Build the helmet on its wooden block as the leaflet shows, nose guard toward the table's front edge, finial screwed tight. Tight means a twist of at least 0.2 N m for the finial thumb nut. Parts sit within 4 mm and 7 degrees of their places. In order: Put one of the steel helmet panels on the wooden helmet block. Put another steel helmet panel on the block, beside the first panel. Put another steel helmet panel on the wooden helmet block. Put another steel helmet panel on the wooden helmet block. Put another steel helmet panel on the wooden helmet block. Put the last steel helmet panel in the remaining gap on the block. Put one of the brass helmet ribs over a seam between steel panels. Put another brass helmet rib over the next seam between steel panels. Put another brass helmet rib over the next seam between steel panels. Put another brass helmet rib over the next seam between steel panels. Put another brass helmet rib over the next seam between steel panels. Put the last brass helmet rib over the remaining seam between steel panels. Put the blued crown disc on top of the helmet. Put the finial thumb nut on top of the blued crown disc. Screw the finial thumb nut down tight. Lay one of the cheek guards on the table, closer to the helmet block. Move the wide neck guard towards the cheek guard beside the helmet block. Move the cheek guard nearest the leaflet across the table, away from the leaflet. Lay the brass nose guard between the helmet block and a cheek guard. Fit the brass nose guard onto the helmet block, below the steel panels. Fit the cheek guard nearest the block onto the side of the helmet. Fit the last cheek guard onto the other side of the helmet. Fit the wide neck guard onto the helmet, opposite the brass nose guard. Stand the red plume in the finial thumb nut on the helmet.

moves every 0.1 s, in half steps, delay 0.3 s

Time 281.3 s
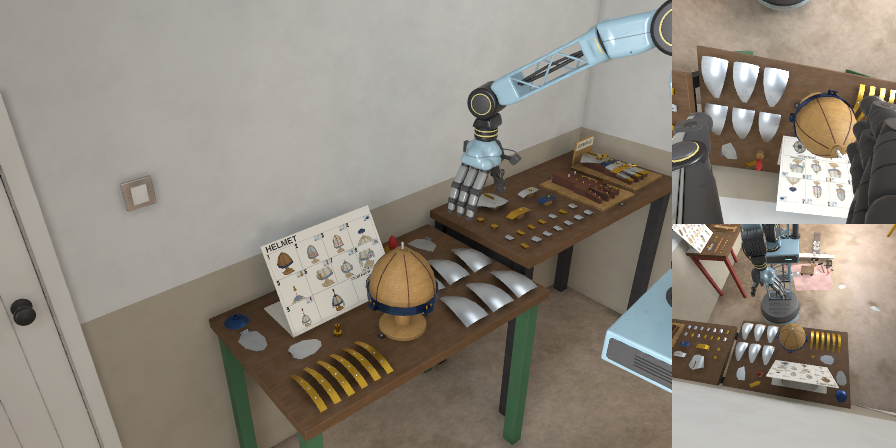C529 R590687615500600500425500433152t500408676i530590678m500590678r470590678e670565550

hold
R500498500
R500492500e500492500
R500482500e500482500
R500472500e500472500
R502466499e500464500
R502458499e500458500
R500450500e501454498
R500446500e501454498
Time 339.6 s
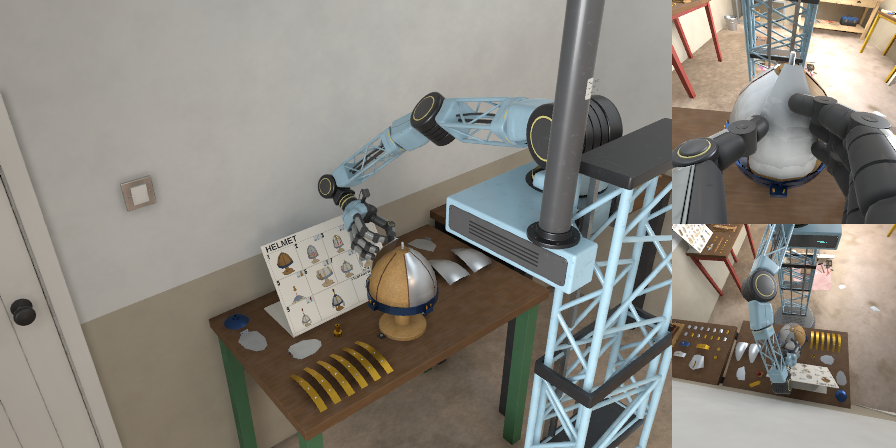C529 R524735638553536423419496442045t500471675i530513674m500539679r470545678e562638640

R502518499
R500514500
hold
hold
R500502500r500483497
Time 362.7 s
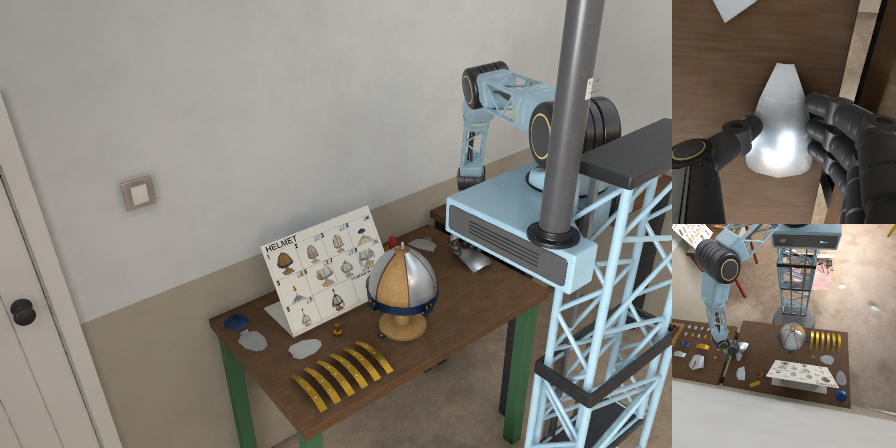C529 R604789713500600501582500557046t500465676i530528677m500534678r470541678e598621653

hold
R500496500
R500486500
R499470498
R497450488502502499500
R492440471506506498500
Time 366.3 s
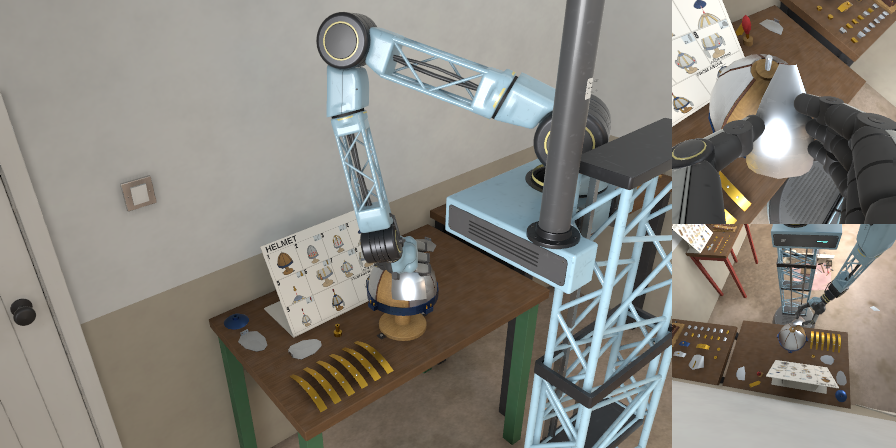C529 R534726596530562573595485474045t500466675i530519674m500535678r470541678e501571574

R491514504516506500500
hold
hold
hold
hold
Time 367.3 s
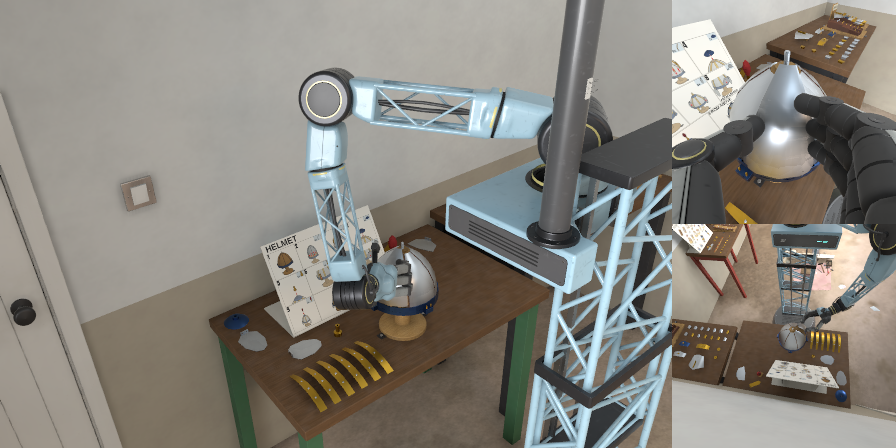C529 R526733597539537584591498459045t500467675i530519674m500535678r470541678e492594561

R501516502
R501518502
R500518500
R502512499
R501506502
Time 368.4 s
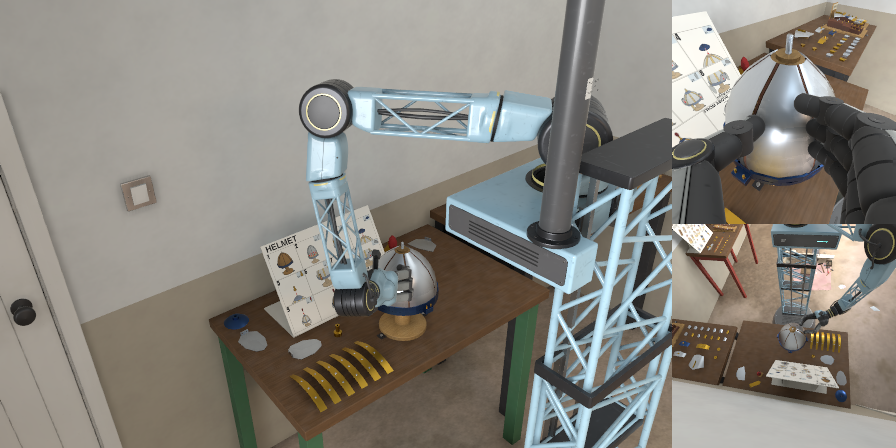C529 R526739599540536585591497459045t500467675i530519674m500535678r470541678e491601562

Rt500488501i500522503m500508500r500502500
Rt500486500i500515501m500510499r500503500
Rt500490500
Rt500496500m500503500r500503500
hold
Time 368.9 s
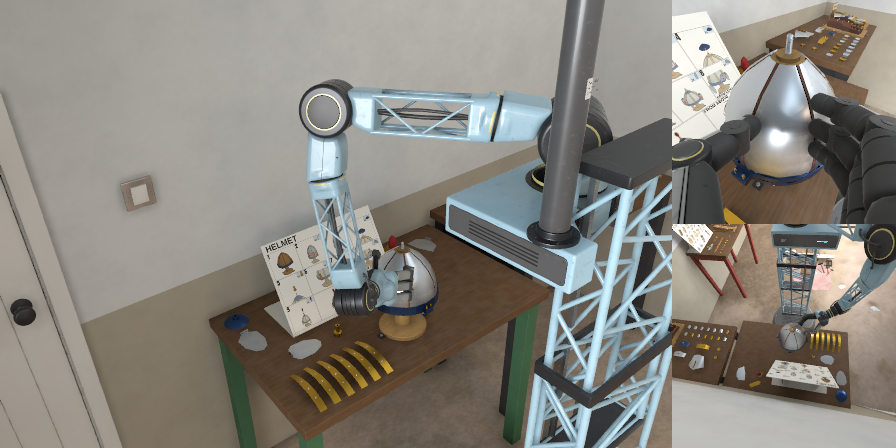C529 R526739599540536585591497459056t500460676i530539678m500539678r470541678e491601562

R499498496m500499500r500503500
R495494487500500500500m500499500r500503501
R490486476r500501501
R486478469
R486474471r500498500
R489476474
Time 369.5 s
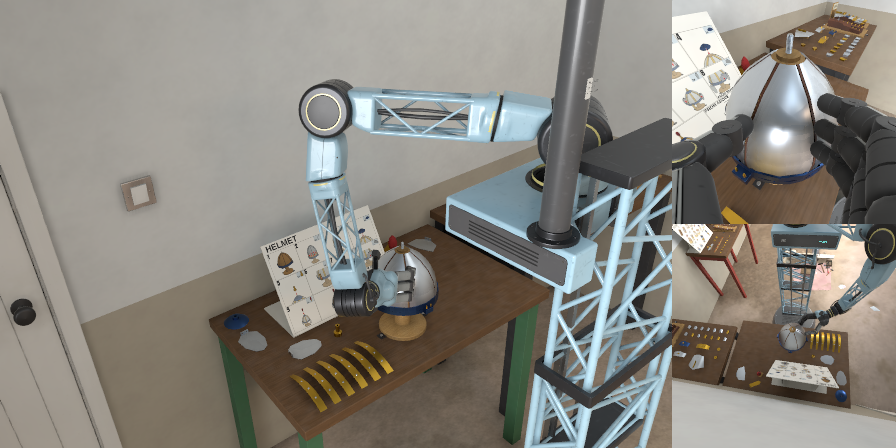C529 R526739598539536585591498459067t500454676i530544678m500544678r470545678e491600561

R493484481
R496492491
R499498498
hold
hold
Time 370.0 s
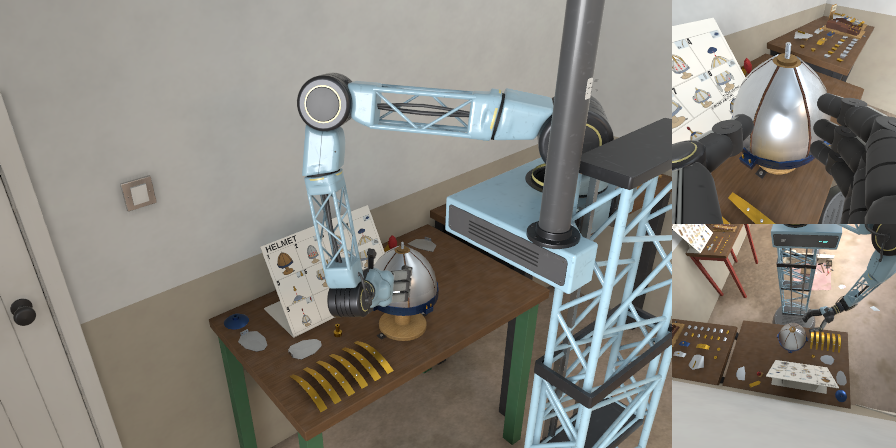C529 R523733591539536585591498459067t500454676i530544678m500544678r470544678e491595558

Rt500498501i500504501m500502501r500504501
Rt500486504i500519502m500513503r500519501
Rt500470504i500555495m500530503r500554495
Rt500459500i500564486m500540500r500571482
Rt500469498i500551484m500533497r500554482
Ri500527486m500519496r500529484
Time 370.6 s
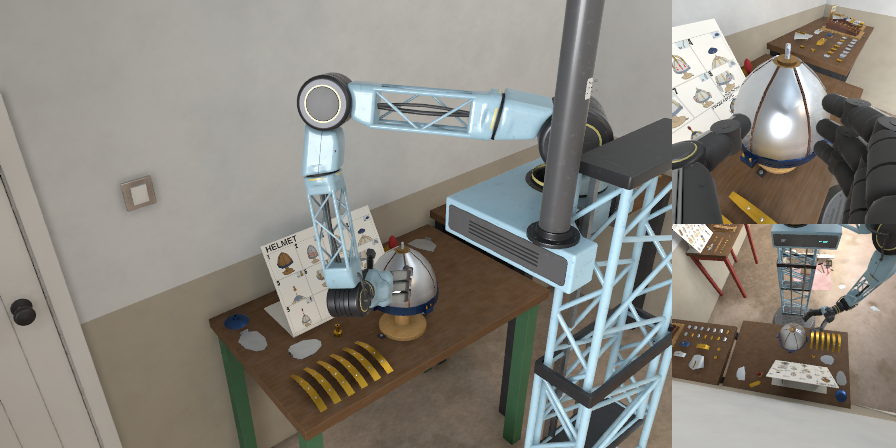C529 R523733591539536585591498459081t500447678i530555680m500551680r470554680e491595558

Rt500489497i500514491m500508498r500513490
Ri500511491r500508493
Rt500496499
R498502499497496497500t500502499m500496500
R492508494494486491500t500507500m500492500
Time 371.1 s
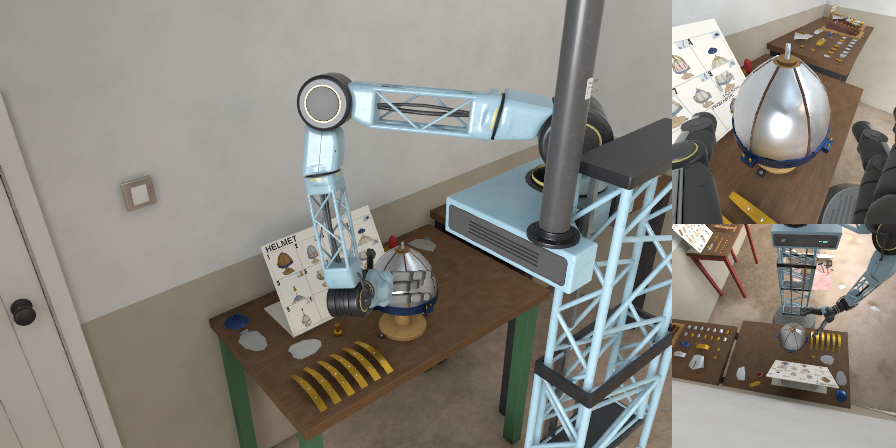C529 R523733591539536585591498459152t500410677i530618662m500590678r470621660e491595558

R484514488489474482500t500510500m500490500
R478520485485464475500t500510499m500490499
R471522483482460472500t500509499m500490499
R471524483482458470500t500508499m500489499
R471524483481456468500t500507500m500489500
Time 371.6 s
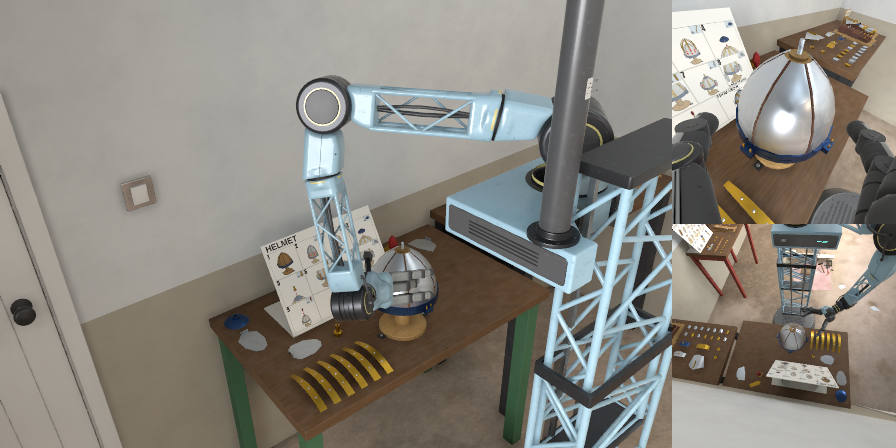C529 R520735590532538587595487471142t500416677i530624657m500581679r470624657e490596556

R471526483483454467500t500507500m500489500
R469526483483456467500t500507500m500489501
R469524483483456467500t500507499m500489500
R467524484483456467500t500508499m500488500
R469524483485456467500t500508500m500488500
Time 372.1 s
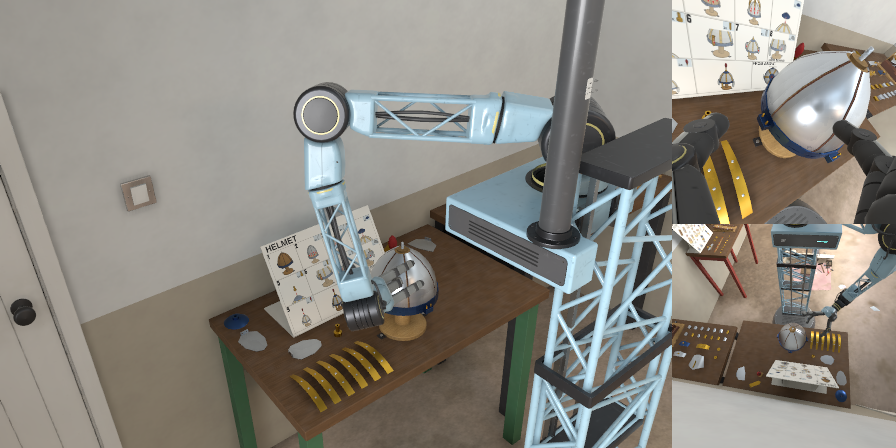C529 R512742586510545589590458511114t500427676i530625657m500565678r470625657e489598549

R469524483486456469500t500509500m500488497
R469524483486454469500t500509500m500488492
R468524481486454469500t500510500m500489487
R468524481486454469500t500510500m500490485
R468524481486454469500t500509500m500490490
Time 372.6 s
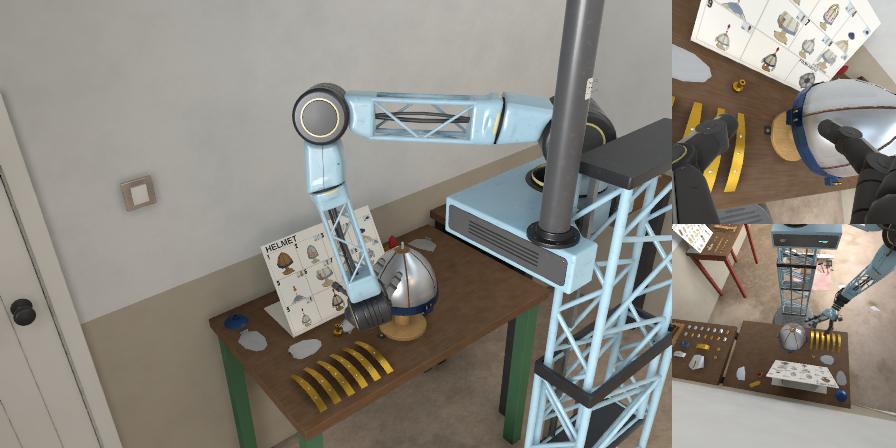C529 R503749581492556582562438548085t500438676i530625657m500547676r470625657e488598545

R468524481488454468500t500510496m500490495
R470526479488454470500t500511490m500490498
R470526479488452470500t500511485m500494499
R470526479486452471500t500511485m500494499
R470524481487452473500t500510490m500497500
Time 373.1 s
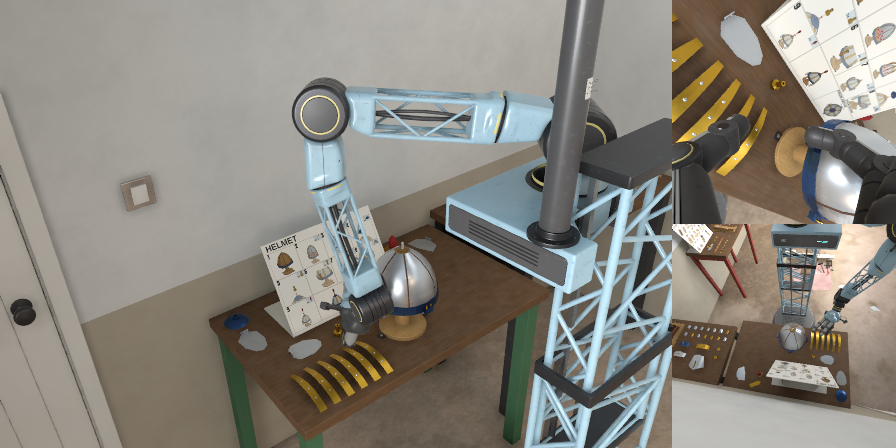C529 R494756576480569569517433572055t500452674i530625657m500530661r470625657e488595542

R470524481489452472500t500508495
R470524479489450474500t500507499
R470524481489450474500t500506501
R473524482489450474500t500506501
R473524482490450476500t500503500i500499501m500498499r500500501
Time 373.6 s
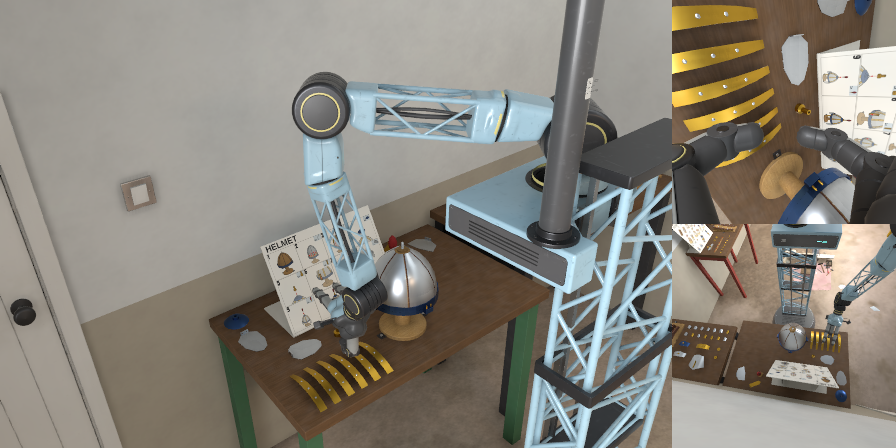C529 R486763570474582552468442575032t500468657i530625657m500523660r470625657e488592541

R472524480488448476500t500505498i500496504m500492496r500497503
R471524485488448478500t500502500i500501500m500499500r500500501
R472522487489448480500t500502499i500499501m500497499r500499501
R473522484491448480500t500500501i500502498m500504502r500501499
R473522482491448480500i500501499
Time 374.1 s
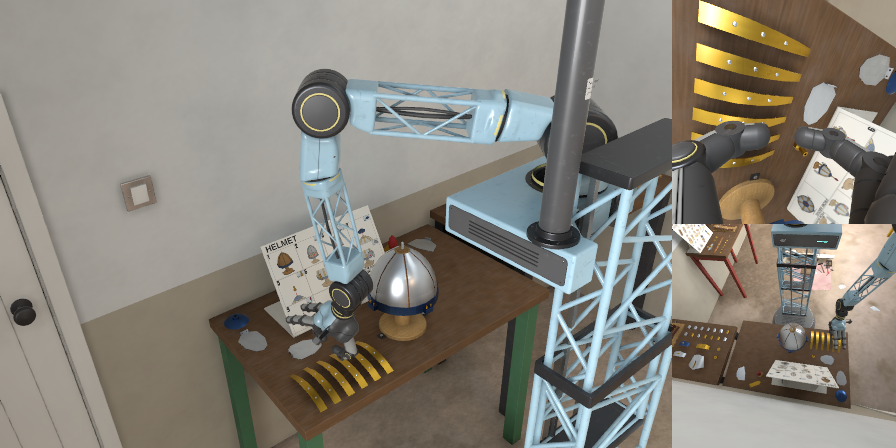C529 R478769565474591532426460554021t500475657i530623658m500519658r470624658e489591540

R473522482489448482500r500503497
R474520486489448482500
R472520489489446482500
R471520485490446484500
R473520484490448484500
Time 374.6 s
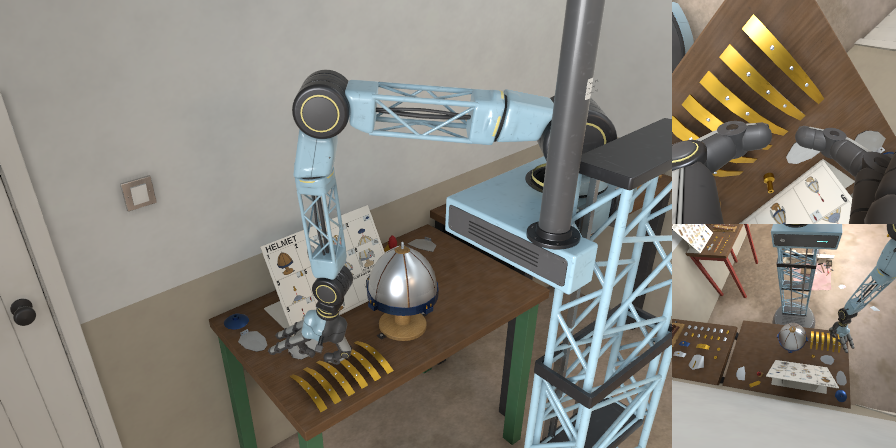C529 R471776560481597513403479515023t500475658i530625657m500522660r470622660e489593545

R475520484492448484500
R476520488492448484500
R476518486492450484500
R480516489492458486500
R485510489494470491500
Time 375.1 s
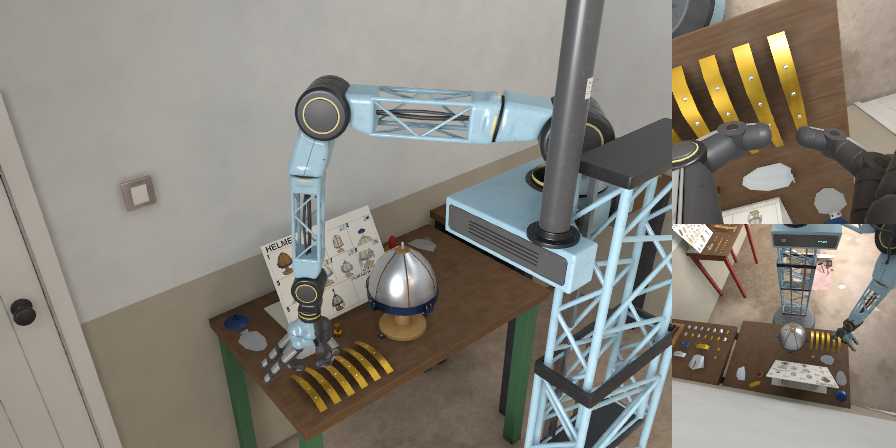C529 R465781556494600500405494469023t500475658i530625657m500522660r470622659e490597553

R492506492497482495500
hold
R498502499
hold
hold
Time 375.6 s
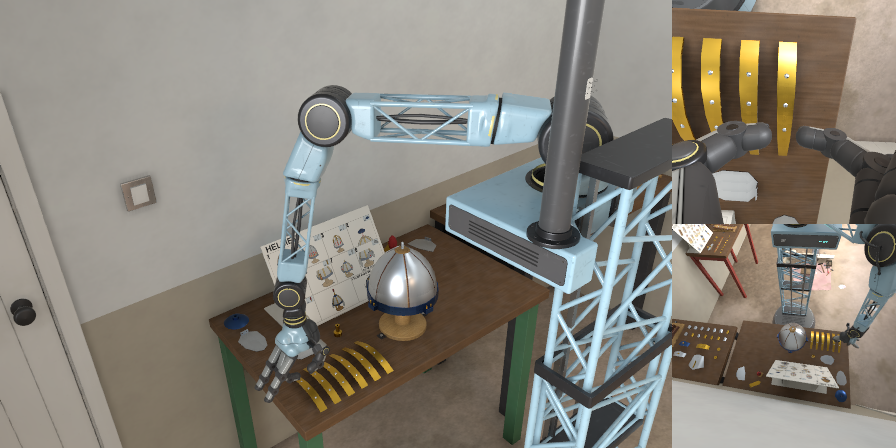C529 R462785554504600495418501443024t500475658i530625657m500522660r470622659e491604560

hold
R500512500
R498526501
R498532501
R500528500
R500522500
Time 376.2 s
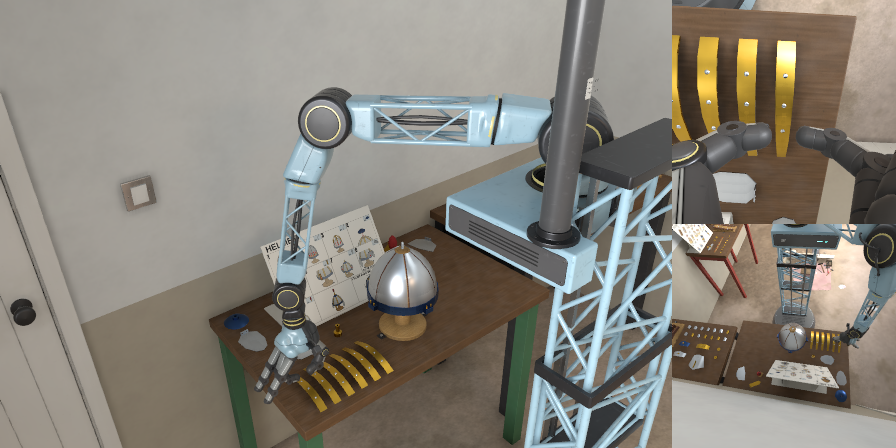C529 R461786554504600495418500443024t500475658i530625657m500522660r470622659e491605560

R502518499
R500512500
hold
hold
Rt500502500m500499500r500503497
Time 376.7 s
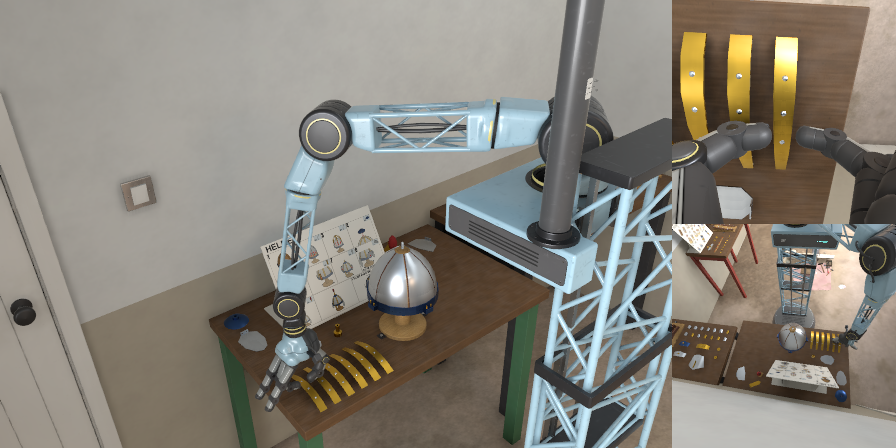C529 R461793554504600495418501443024t500475658i530625657m500522660r470622659e491612560

Rt500506500m500496500
hold
Rm500496500r500503497
Rt500503500m500496500
Rt500503500m500496500
Rt500499500m500499500
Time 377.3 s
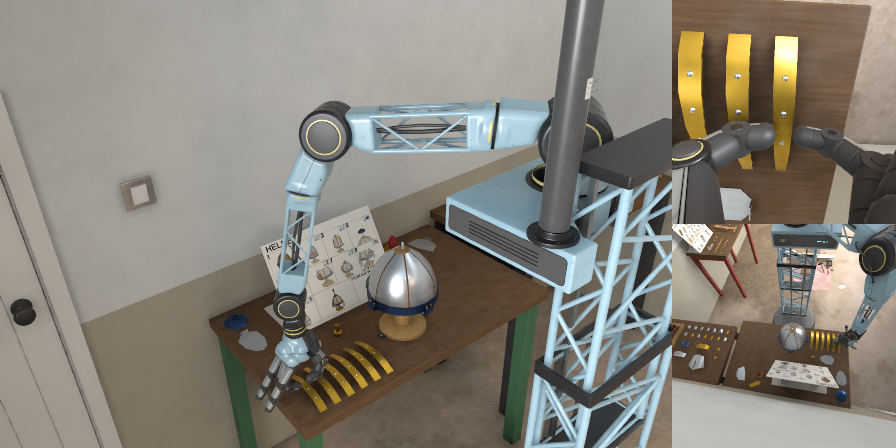C529 R461793554504600495418500443016t500480658i530625657m500519660r470621660e491613560

Rt500505496i500496503m500490494r500502498
Rt500511492i500493506m500480488r500498501
Rt500515490i500493506m500475484r500494504
Ri500492506m500476485r500493505
Rt500516490i500492506m500475485r500495503
Rt500515491i500492506m500477486r500499501
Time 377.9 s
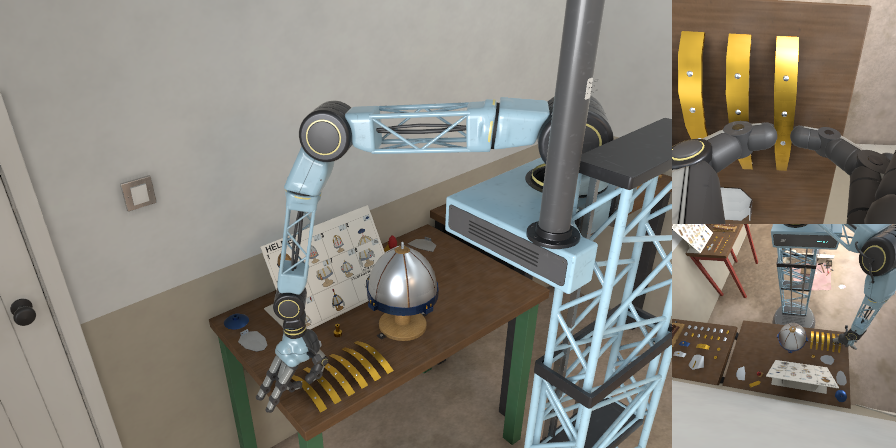C529 R461793554504600495418500443013t500481658i530621659m500517660r470619662e491613560

Ri500492505m500478487r500501499
Rt500514492i500492505m500479488
R500498500t500513492i500492505m500481489r500501499
R500486500t500512493i500492505m500481490r500497502
R502472501499500502500i500492504m500482490r500495503
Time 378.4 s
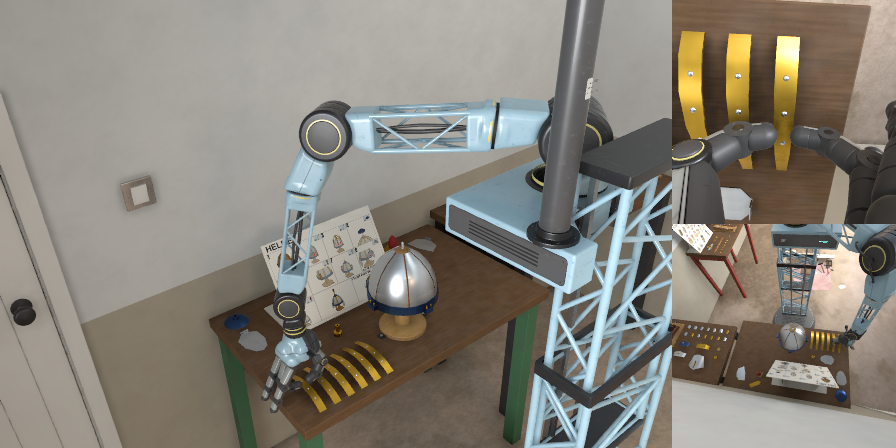C529 R461793554504600495418501443012t500481658i530610668m500516660r470607671e491613560

R510454506499502504500t500511493i500495502m500483491
R523442510498506507500i500497501m500484491r500498501
R547436521500516515500t500510494i500497501r500498501
R575440534502524522500m500485492r500498501
R593442540509530525500i500497501
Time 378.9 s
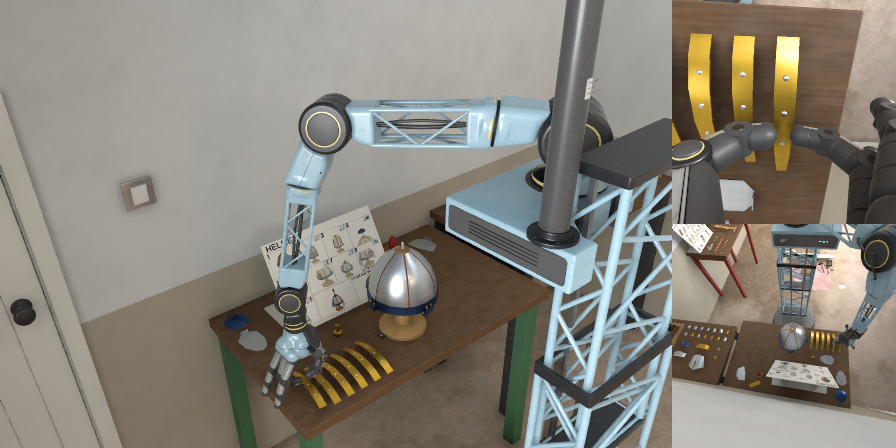C529 R462788554503600494417499444012t500481659i530598675m500516660r470604673e491607561

R596440541516530523500r500498501
R593440540525528518500r500498501
R592442542533526514500r500498501e483464380
R592446542538524511500e483484366
R592446544542522510500
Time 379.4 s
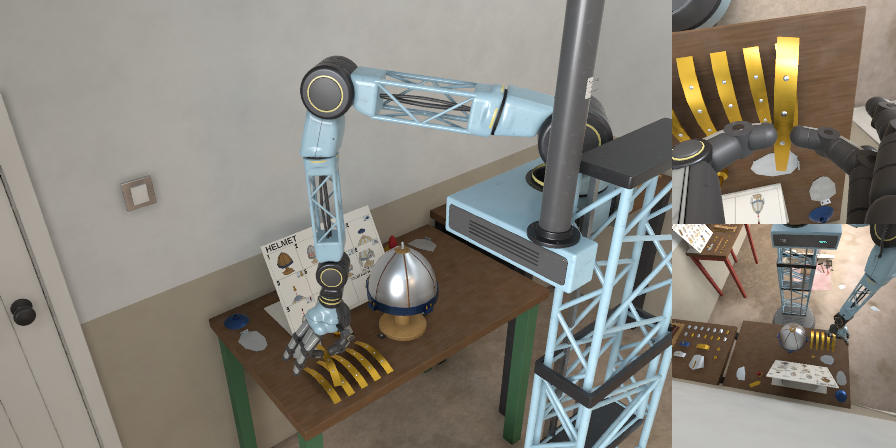C529 R479772562484599501409486461012t500481659i530595676m500516660r470601674e493588561

R592448542543522507500
R589448541545522505500
R588450543546520502500
R587450548549520504500
R587448549549520504500
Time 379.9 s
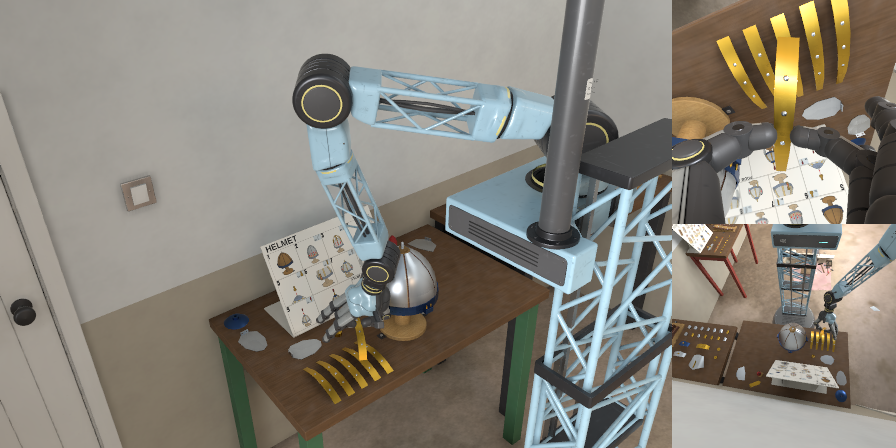C529 R502757574477591534404484477012t500481659i530594676m500516660r470600674e489583531

R588450551549520504500
R587456549549520504500
R583464549545518505500
R568474538536514503500
R548484527525510502500
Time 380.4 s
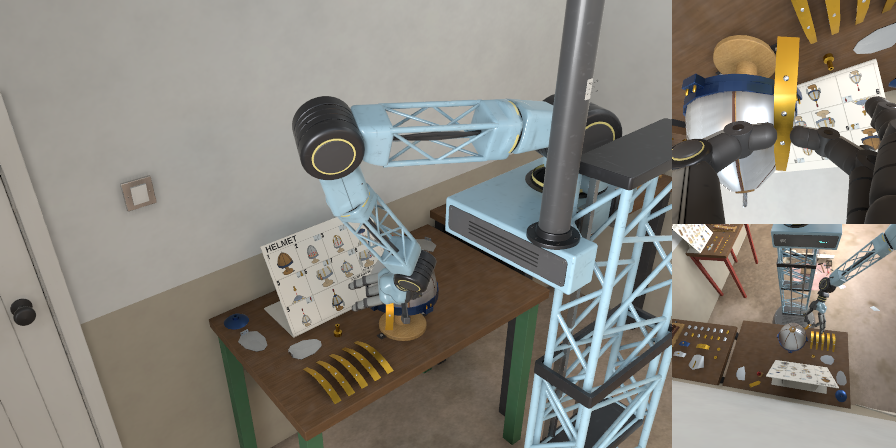C529 R525743586483570569402487488012t500481658i530594676m500516660r470600675e492596497

R526494514515508500500
R512500505
hold
R501502502502500499500
hold
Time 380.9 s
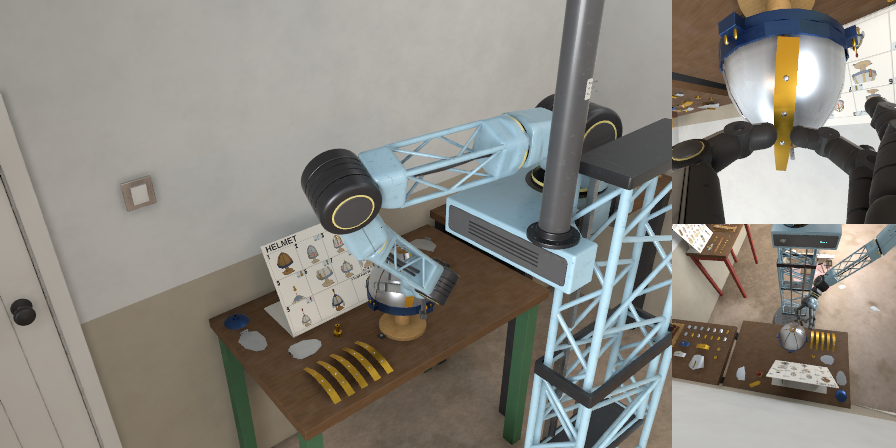C529 R540735595489549586401486496012t500481658i530594676m500516660r470600675e496613482

hold
R497502505498500501500
R494504510498498501500
R497504511498498501500
R500504508498498499500
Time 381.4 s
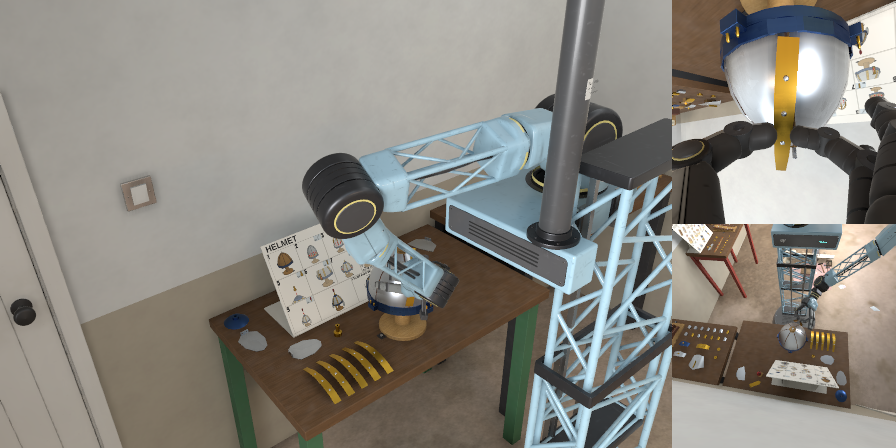C529 R540736595490548587401486496012t500481658i530594676m500516660r470600675e496614481

R503506505
R505506503498500501500
R506508500
R504506501
R502506499499500498500
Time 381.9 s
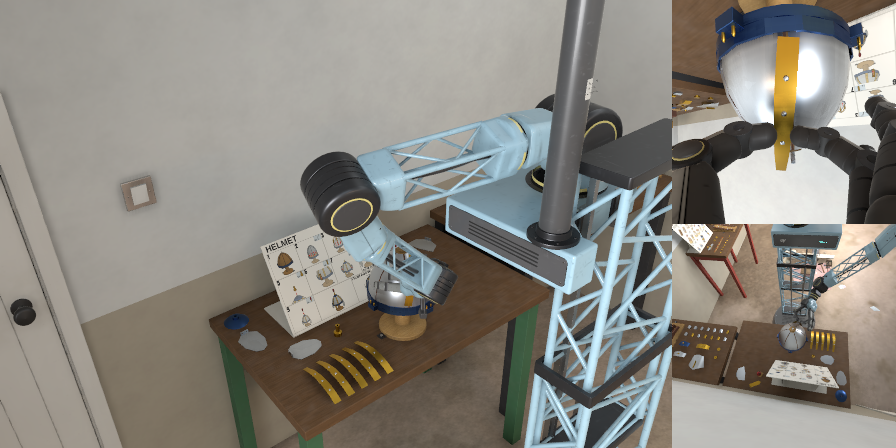C529 R540737598489549586401486495012t500481658i530594676m500516660r470600675e495614484

R498504501
R498504499499500498500
hold
R500500500
hold
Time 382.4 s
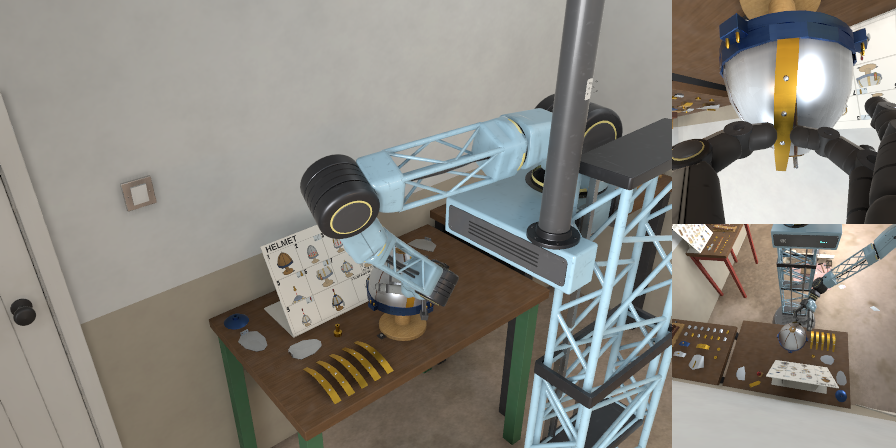C529 R540739598489550586401487495012t500481658i530594676m500516660r470600675e495616484

Rm500486493r500498500
hold
R500500500499500498500r500498501
R494500500500500492500r500497501
R490502501501498487500
R487506499500498485500
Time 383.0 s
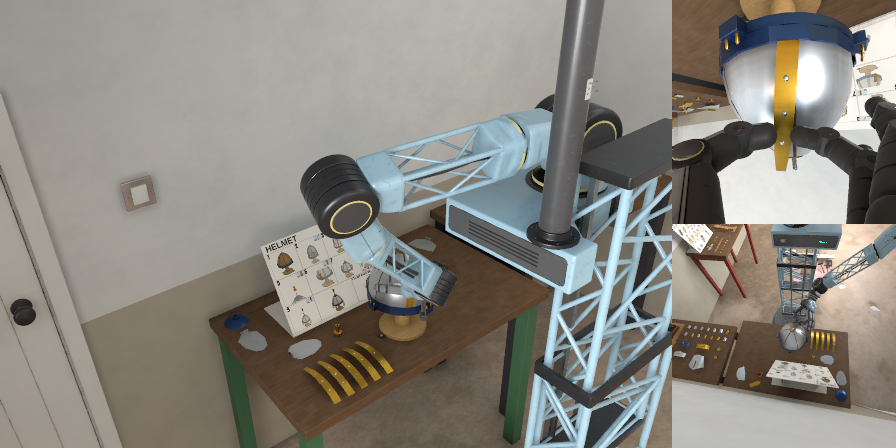C529 R540739598490550586401487495012t500481658i530594676m500516660r470598675e495616484

R487508499498500486500t500509494
R488510501499500488500
R492512502500500492500m500487493
R498510499499500496500
R499504498
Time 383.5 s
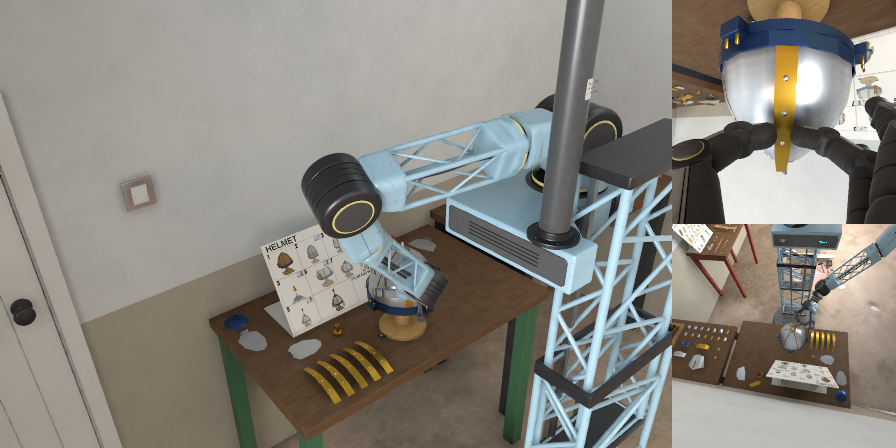C529 R537740598495551586400498495012t500481658i530594676m500516660r470595676e496614482

hold
hold
hold
hold
hold
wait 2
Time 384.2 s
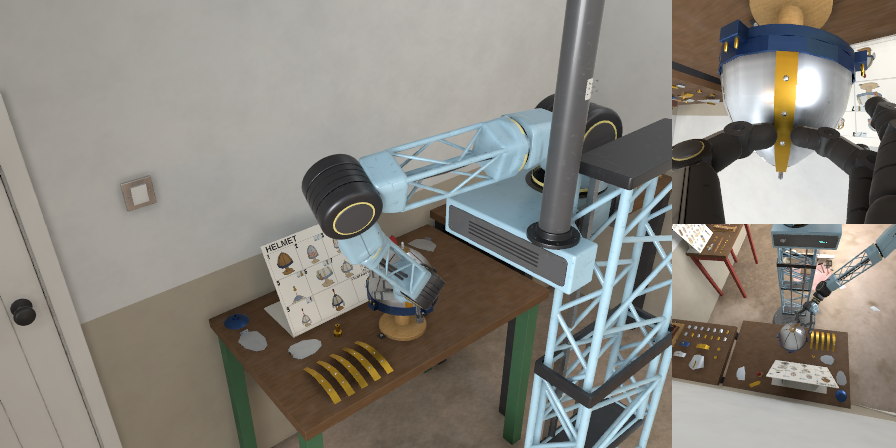C529 R537742598496552585400501495012t500481658i530594676m500516660r470595676e496615482

Rt500505497m500492496
Rt500501500m500499500
Rt500499500m500501500
hold
Rt500498500m500502500
Rt500497500i500509496m500503500r500509496
Rt500495500i500516491m500505500r500519490
Ri500517491r500520489
Ri500516490r500516489
Ri500513491r500512491
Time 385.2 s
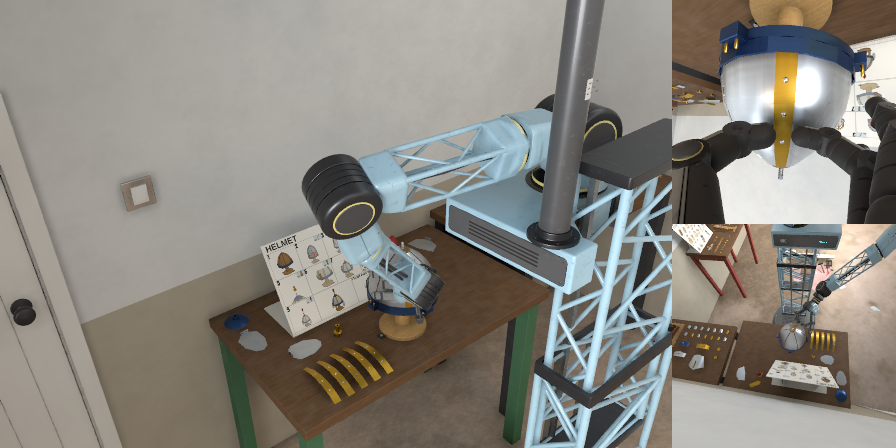C529 R537742598496552585400501495016t500479659i530596676m500518660r470596675e496615482

Ri500512491r500509492
hold
R501496496i500505496r500502498
R500488484r500505496
R498476468498500499500r500505496
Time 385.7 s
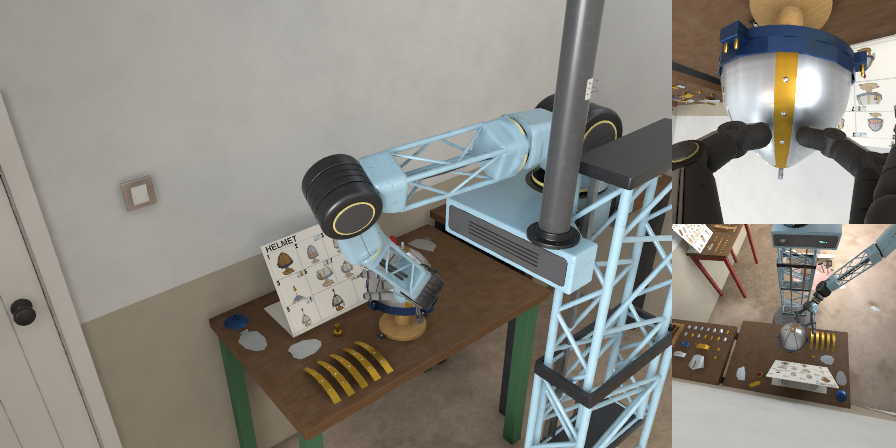C529 R537742598496552585400501495024t500475658i530620661m500522660r470622659e496615482

R494468452495498497500r500504496
R476480448486496495500r500501499
R450518451471492493500r500501499
R427552459461490492500r500503497
R416566464454488491500r500503497
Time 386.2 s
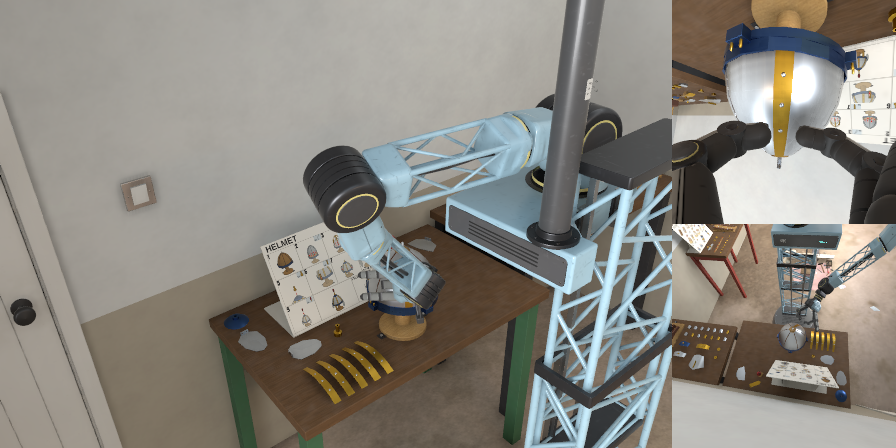C529 R536738592496553584400502494024t500475658i530624657m500522660r470624658e498608477

R416564464454486491500
R419560466455486493500
R419558467455484493500e476454653
R419558467455484493500e482464662
R419558467455482495500e489478662
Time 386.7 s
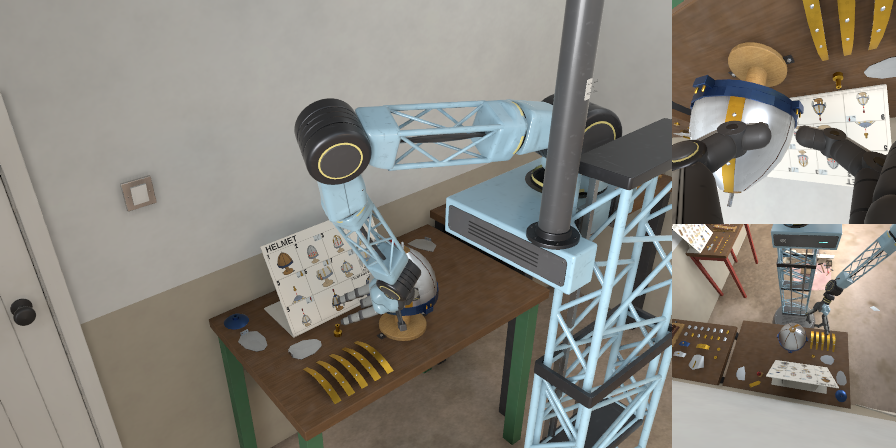C529 R519749580494577564402506483024t500475658i530624657m500522660r470622659e493592495

R417558468455482495500e495490654
R415558468457480493500e501506646
R413560469458478490500e506520649
R411562469460476490500
R412558471464476489500
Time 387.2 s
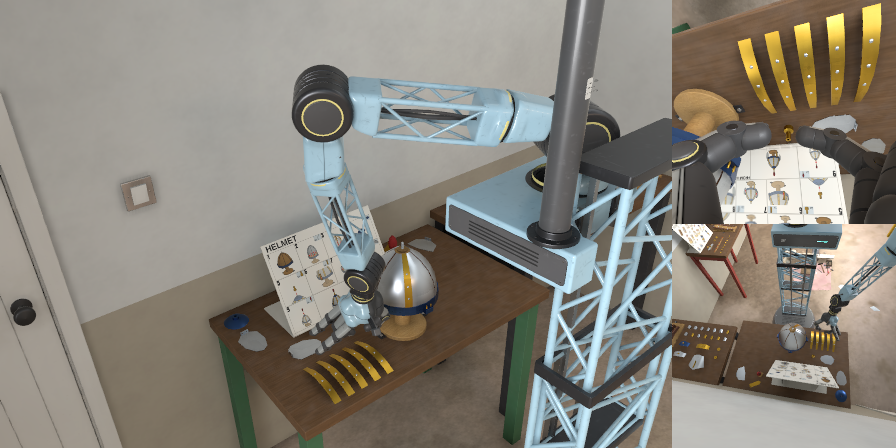C529 R498764570493595531406503467024t500475658i530624657m500522660r470622659e489586528

R417554474470476487500
R434544478479480489500
R454532483486488493500
R477518490493494498500
R491508498
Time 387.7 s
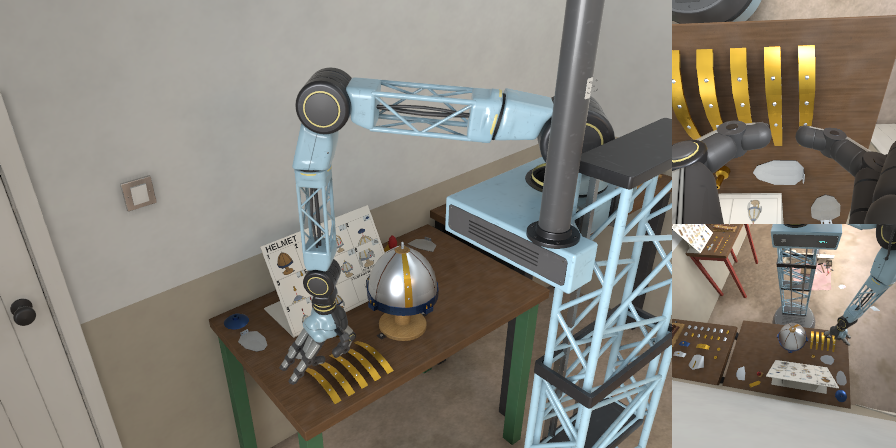C529 R477780562501600501415501448024t500475658i530624657m500522660r470622659e491596556

hold
R500500500498500501500
hold
hold
R501514502
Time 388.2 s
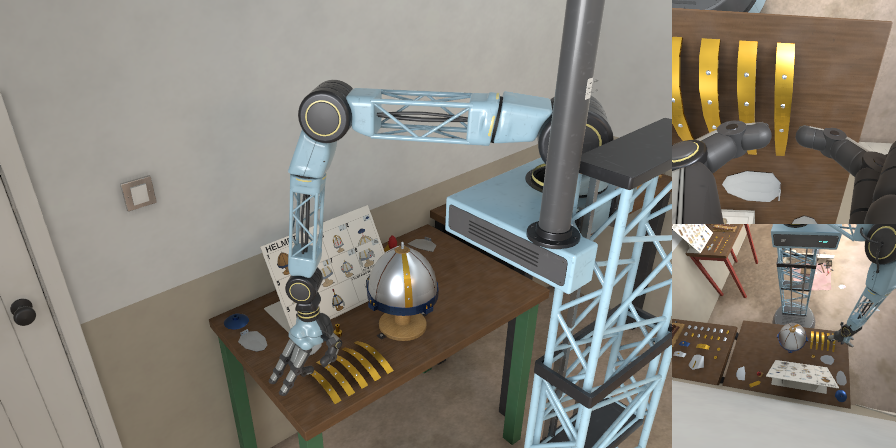C529 R470784560504600495418501443024t500475658i530624657m500522660r470622659e491602561

R499528504
R500534506
R499526504501500502500
R501522502
R500520500
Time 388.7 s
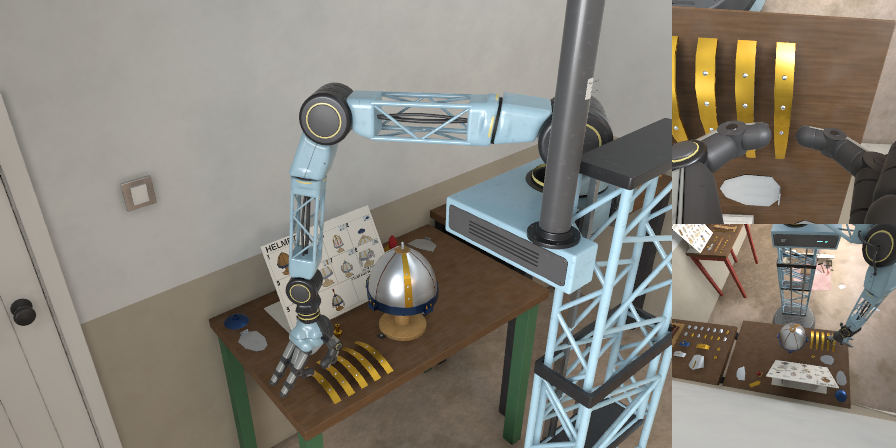C529 R471787560505600495418501443024t500475658i530624657m500522660r470622659e491605562

hold
R502504499
R502500499
Rt500502500m500498500r500503498
Rt500506500m500495500
